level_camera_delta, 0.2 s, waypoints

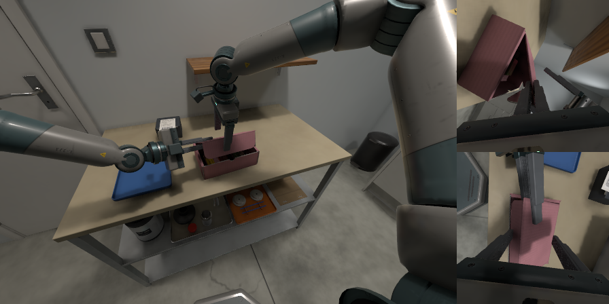R -24 341 490, -7 98 21, -33 -22 92, 101. L -71 348 469, 79 21 58, -18 -82 54, 9. Base. Camera 484, 0 65 76, 100 0 0

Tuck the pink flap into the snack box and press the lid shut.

R497506507501496500499 L501501498502501500491 B500500500
